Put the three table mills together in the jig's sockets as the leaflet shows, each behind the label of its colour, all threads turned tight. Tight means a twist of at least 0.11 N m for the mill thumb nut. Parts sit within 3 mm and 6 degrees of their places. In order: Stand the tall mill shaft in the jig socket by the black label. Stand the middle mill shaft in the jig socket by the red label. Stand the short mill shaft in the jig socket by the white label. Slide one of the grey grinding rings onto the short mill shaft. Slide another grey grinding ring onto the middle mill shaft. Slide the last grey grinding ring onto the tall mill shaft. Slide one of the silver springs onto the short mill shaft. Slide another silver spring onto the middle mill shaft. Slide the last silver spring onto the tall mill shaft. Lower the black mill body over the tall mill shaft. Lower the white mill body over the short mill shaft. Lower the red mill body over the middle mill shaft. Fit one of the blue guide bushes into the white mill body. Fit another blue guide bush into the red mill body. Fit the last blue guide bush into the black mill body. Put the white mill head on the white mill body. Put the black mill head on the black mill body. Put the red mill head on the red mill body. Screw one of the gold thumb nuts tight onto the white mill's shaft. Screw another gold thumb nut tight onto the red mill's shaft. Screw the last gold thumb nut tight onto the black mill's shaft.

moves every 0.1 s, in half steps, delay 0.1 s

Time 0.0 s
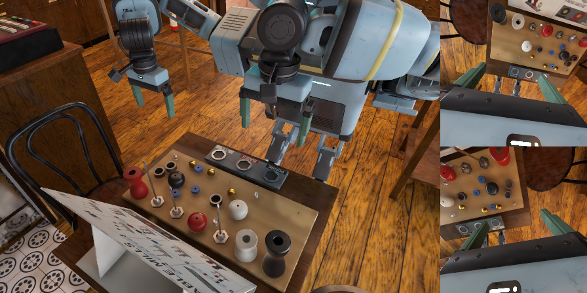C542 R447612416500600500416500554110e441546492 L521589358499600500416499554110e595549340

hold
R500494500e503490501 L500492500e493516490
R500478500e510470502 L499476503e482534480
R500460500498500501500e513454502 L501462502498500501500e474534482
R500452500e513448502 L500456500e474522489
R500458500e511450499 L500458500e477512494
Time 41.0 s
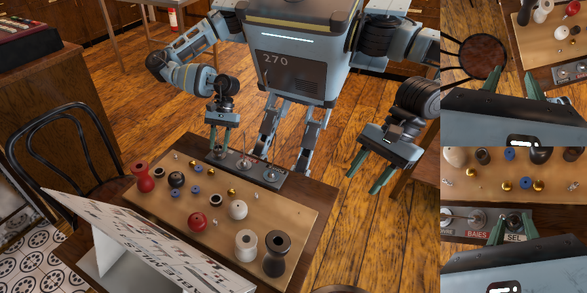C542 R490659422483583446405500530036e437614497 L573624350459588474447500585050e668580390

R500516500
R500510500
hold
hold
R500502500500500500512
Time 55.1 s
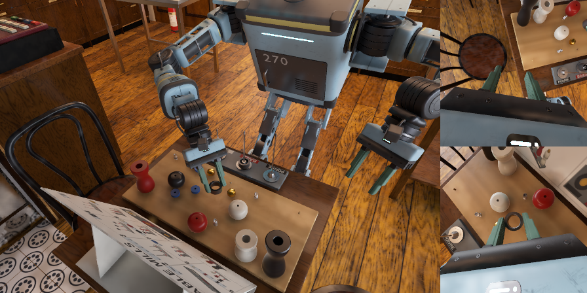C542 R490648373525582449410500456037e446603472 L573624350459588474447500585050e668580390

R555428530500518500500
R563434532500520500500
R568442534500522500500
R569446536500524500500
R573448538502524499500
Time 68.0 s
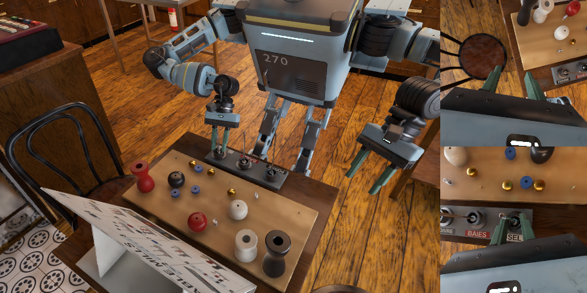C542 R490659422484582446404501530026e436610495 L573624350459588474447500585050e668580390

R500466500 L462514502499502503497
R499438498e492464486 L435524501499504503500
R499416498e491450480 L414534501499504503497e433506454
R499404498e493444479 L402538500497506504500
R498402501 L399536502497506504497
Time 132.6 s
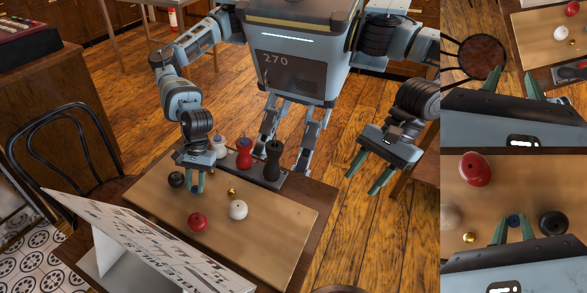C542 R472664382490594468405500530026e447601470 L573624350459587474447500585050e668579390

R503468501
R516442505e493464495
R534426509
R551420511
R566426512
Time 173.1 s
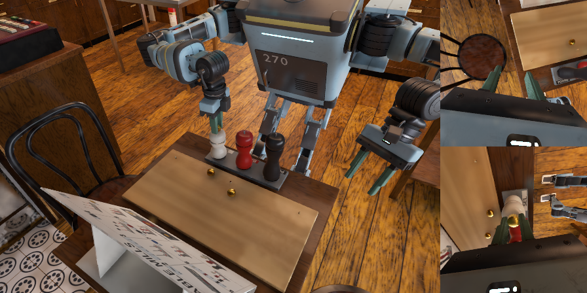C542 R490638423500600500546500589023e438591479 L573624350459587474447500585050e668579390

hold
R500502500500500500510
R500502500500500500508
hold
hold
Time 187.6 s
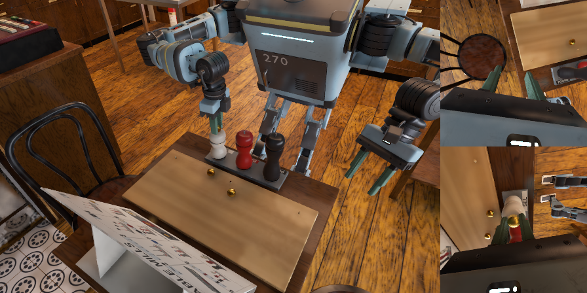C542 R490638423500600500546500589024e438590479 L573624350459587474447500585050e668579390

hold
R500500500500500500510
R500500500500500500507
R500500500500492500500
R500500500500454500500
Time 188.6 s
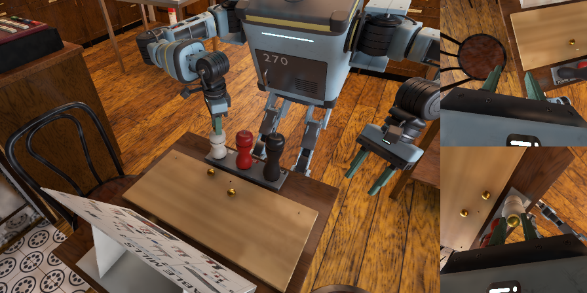C542 R490638423500600500464500593031e438589479 L573624350459587474447500585050e668579390

R500500500500390500500e498490501
R500500500500390500500
R500500500500390500500
R500500500500392500500
R500500500500392500500e501492497
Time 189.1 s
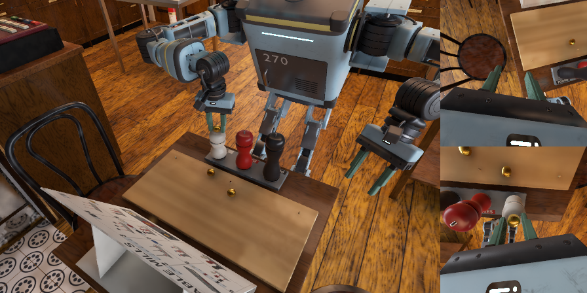C542 R490638423500600500401500516031e438588479 L573624350459587474447500585050e668579390

R500500500500390500500
R500500500500390500500
R500500500500390500500
R500500500500390500500e498490501
R500500500500390500500
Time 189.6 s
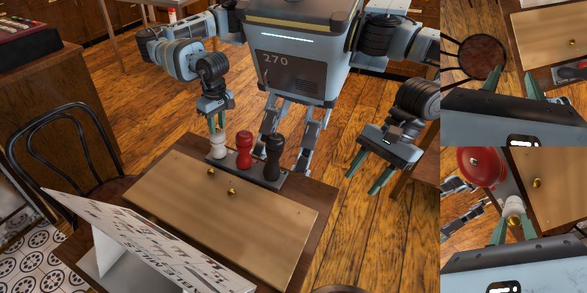C542 R490638423500600500436500423031e438587479 L573624350459587474447500585050e668579390

R500498500500390500500
R500500500500390500500
R500500500500390500500e498494501
R500500500500390500500
R500500500498390501500
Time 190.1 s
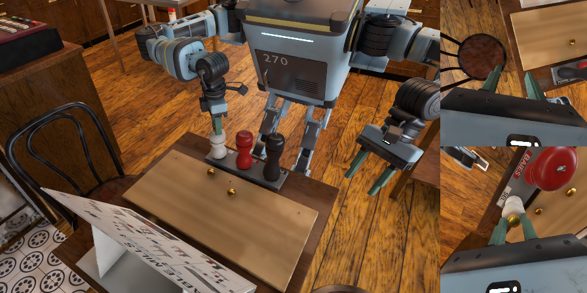C542 R490638423500600501534500406031e437585479 L573624350459587474447500585050e668579390

R500500500498390501500e500494500
R500500500500392500500
R500500500500392500500
R500500500500390500500
R500500500500390500500e500492500
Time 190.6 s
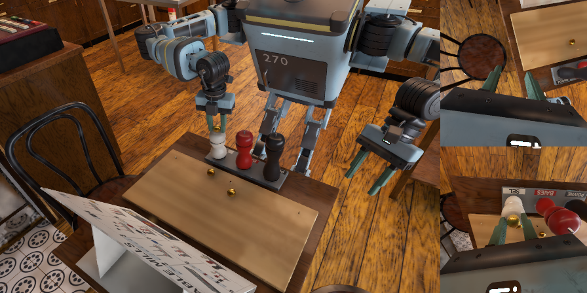C542 R490638423500600500600500492031e437584479 L573624350459587474447500585050e668579390

R500500500500390500500
R500500500500398500500
R500500500500436500500
R499500498500478500500
hold
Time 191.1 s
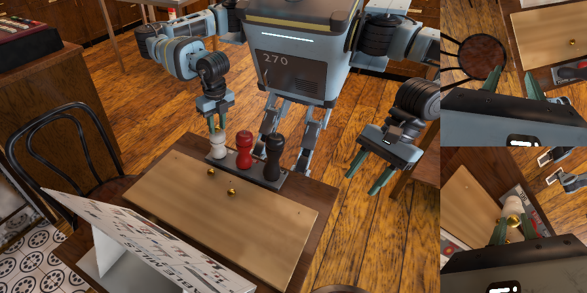C542 R490638423500600500581500558031e437584479 L573624350459587474447500585050e668579390

R500500500500500500478
hold
hold
hold
R498500501500508500500
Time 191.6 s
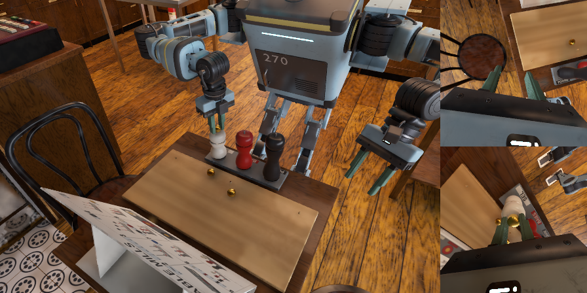C542 R490638423500600500581500559024e437584479 L573624350459587474447500585050e668579390

R498500501500546500500
R500500500500588500500e498498501
R500500500500608500500
R501500502500610500500
R501500502500610500500e502500499
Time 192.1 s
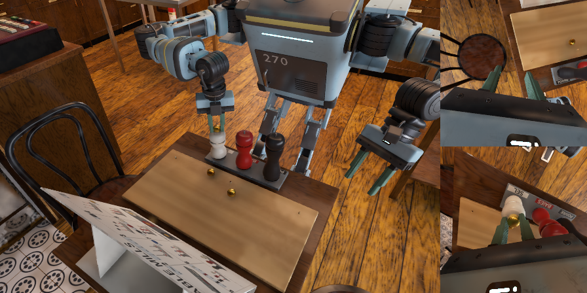C542 R490638423500600500600500497024e437584479 L573624350459587474447500585050e668579390

R500500500502610499500
R500500500502610499500
R500500500500608500500
R501500502500608500500e498500501
R500500500500610500500
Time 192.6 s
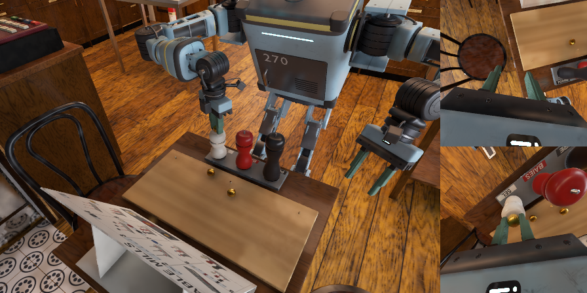C542 R490638423500600500548500413024e437585479 L573624350459587474447500585050e668579390

R500500500502612499500
R500500500502610499500e502502499
R501500502500610500500
R501500502500610500500
R500500500500610500500e498502501
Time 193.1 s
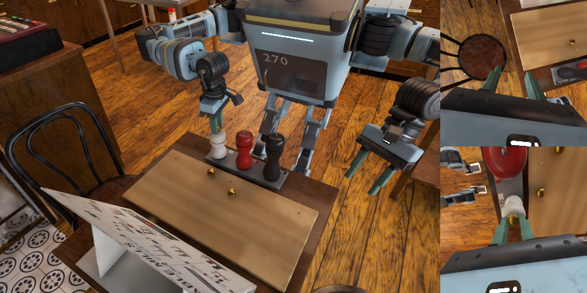C542 R490638423500600500448500414024e437586479 L573624350459587474447500585050e668579390

R500500500502610499500
R500500500502610499500
R500500500500608500500
R500500500500608500500e500502500
R500500500500610500500
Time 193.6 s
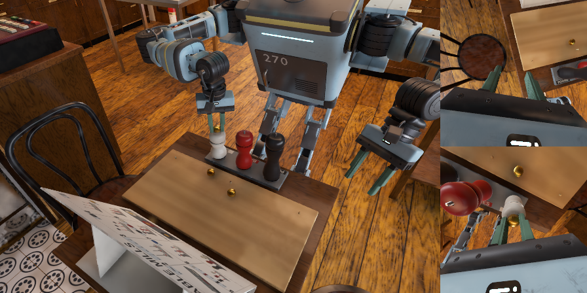C542 R490638423500600500400500501024e438587479 L573624350459587474447500585050e668579390

R500500500500612500500
R500500500500610500500e500502500
R500500500500610500500
R500500500500610500500
R500500500500610500500
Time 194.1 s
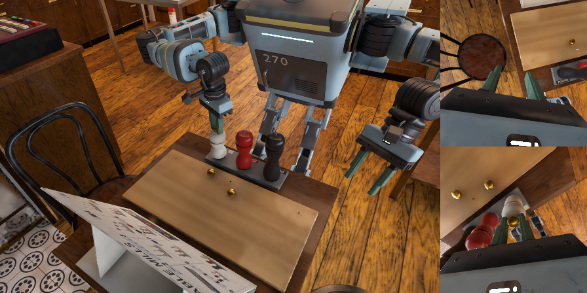C542 R490638423500600500451500587024e438588479 L573624350459587474447500585050e668579390

R500500500500610500500e500502500
R500500500500610500500
R500500500500602500500
R500500500500562500500
R501500502500522500500
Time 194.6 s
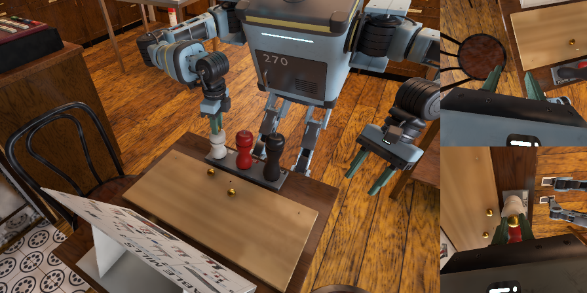C542 R490638423500600500544500590024e438590479 L573624350459587474447500585050e668579390

hold
hold
R498500501500500500510
R498500501500500500507
R500500500
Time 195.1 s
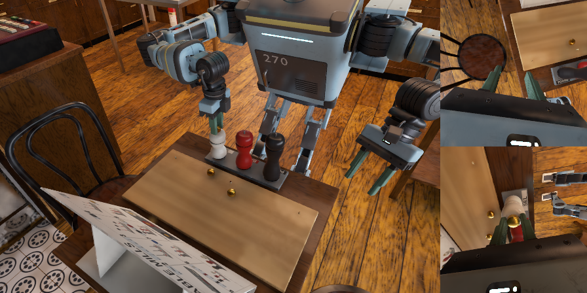C542 R490638423500600500548500588033e438591479 L573624350459587474447500585050e668579390

hold
R500500500500492500500
R500500500500458500500
R500500500500422500500e498490501
R500500500500404500500
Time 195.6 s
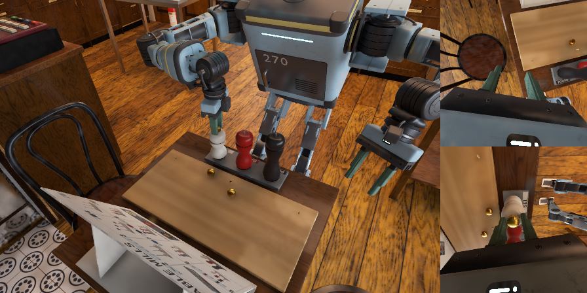C542 R490638423500600500528500596031e438591479 L573624350459587474447500585050e668579390

R500500500500400500500
R500500500501400502500
R500500500501402502500e501490497
R500500500500402500500
R500500500502400499500
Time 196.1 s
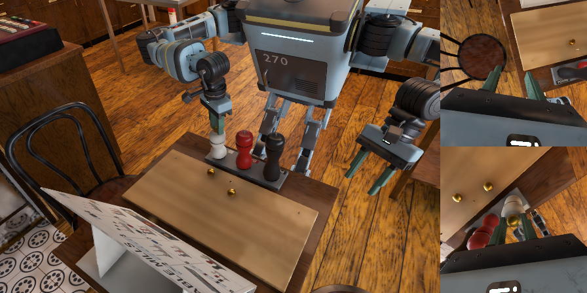C542 R490638423500600500439500579031e438588479 L573624350459587474447500585050e668579390

R500500500502400499500
R500500500500402500500e498494501
R500500500500402500500
R500500500500400500500
R500500500500400500500e498492501
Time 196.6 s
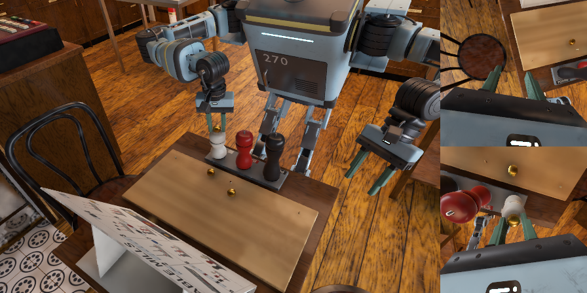C542 R490638423500600501400500497031e438587479 L573624350459587474447500585050e668579390

R500500500500400500500
R500500500500400500500
R500500500500402500500
R500500500500402500500e500492500
R500500500500400500500
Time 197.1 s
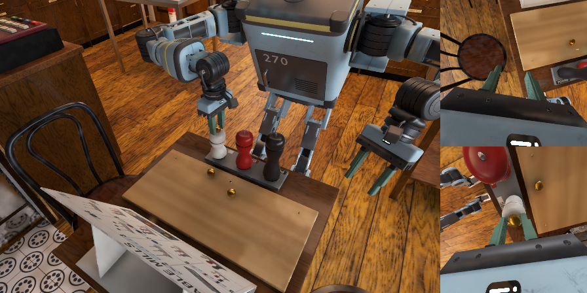C542 R490638423500600500444500417031e438587479 L573624350459587474447500585050e668579390

R500498500500400500500
R500500500500408500500
R500500500500442500500
hold
hold
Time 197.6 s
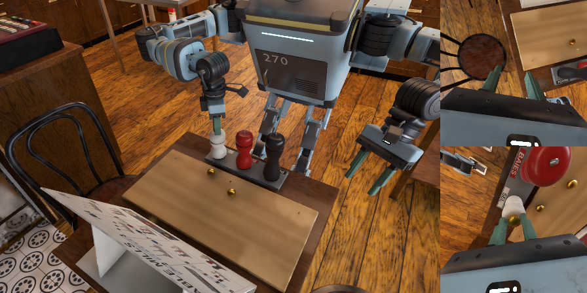C542 R490638423500600500514500401031e438586479 L573624350459587474447500585050e668579390

R500500500500500500478
hold
hold
hold
R500500500500508500500
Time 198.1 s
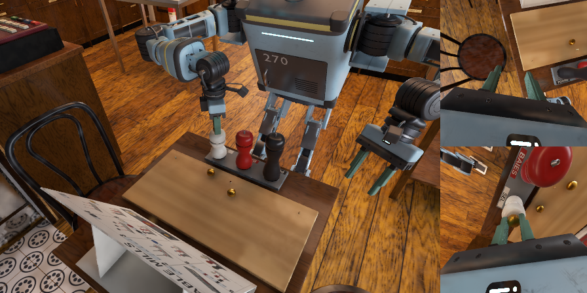C542 R490638423500600500514500401023e438586479 L573624350459587474447500585050e668579390

R500500500500546500500e498496501
R500500500500586500500
R500500500500604500500
R500500500500608500500e500502500
R500500500500608500500
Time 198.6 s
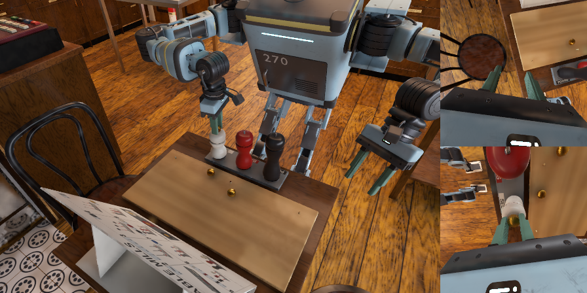C542 R490638423500600500451500413023e438586479 L573624350459587474447500585050e668579390

R500500500500608500500
R500500500500608500500
R500500500500608500500e500500500
R500500500500608500500
R498500501501608502500
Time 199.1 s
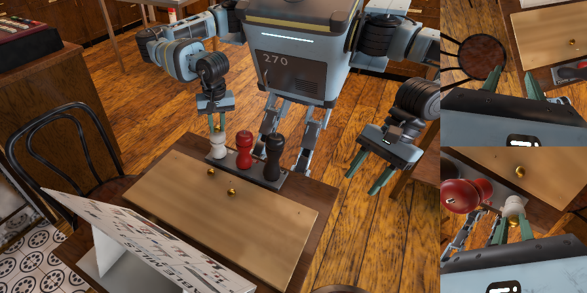C542 R490638423500600500400500496023e438587479 L573624350459587474447500585050e668579390

R498500501500608500500
R498500501500608500500e500502500
R500500500501608502500
R500500500501608502500
R500500500502610499500e502504499
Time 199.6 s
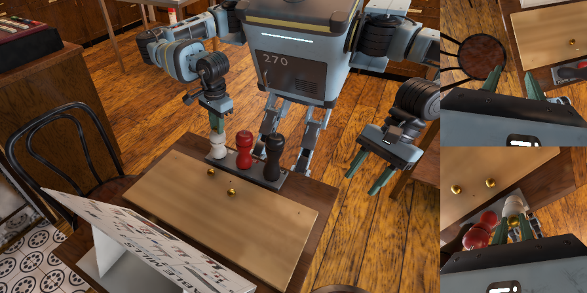C542 R490638423500600500444500583023e438588479 L573624350459587474447500585050e668579390

R498500501502604499500
R498500501500566500500
hold
hold
hold
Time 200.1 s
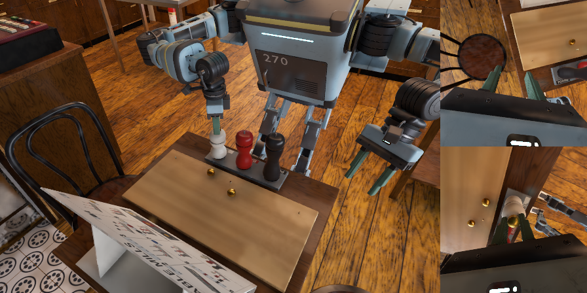C542 R490638423500600500499500600024e438589479 L573624350459587474447500585050e668579390

R501500502500502500511
hold
hold
hold
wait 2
R501486497
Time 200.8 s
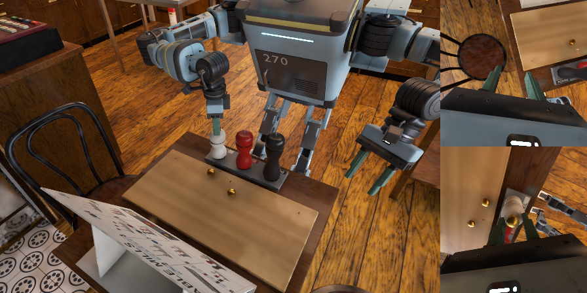C542 R490638423500600500500500600035e438589479 L573624350459587474447500585050e668579390

R502468495500498500500
R505454479500490500500
R509452461500480500500
R513468443500472500500
R515490431500466500503
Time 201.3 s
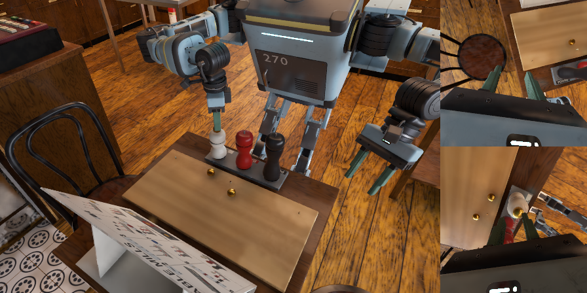C542 R491630419500600500492500600035e440585475 L573624350459587474447500585050e668579390

R518508427500464500500
R518516427500464500500e544494451
R515520426498464501500
R515524426498466501500
R517532425498466501500
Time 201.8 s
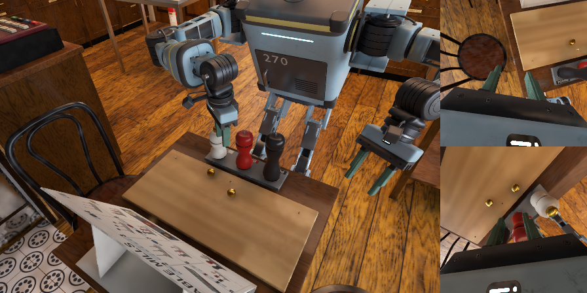C542 R495631399500600501460500591038e452584462 L573624350459587474447500585050e668579390

R516542428498464501503
R515556435498468501500
R514570445499474498500
R507582467500484500500
R501586488498494501500
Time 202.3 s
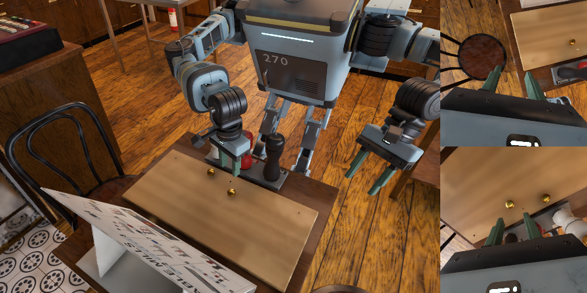C542 R500644381501600501434500575041e467589450 L573624350459587474447500585050e668579390

R499570498e506530503
R498546501
R500522500
R500510500
hold
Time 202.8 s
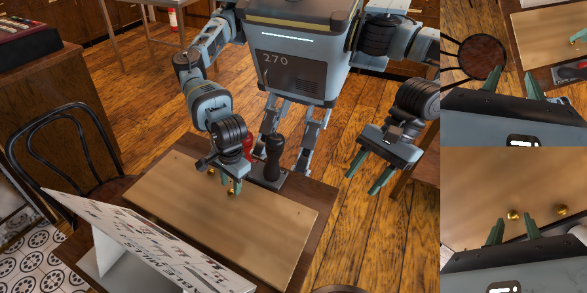C542 R500659379500600500432500573041e471596450 L573624350459587474447500585050e668579390

hold
hold
R500512500
R500524500
R500530500
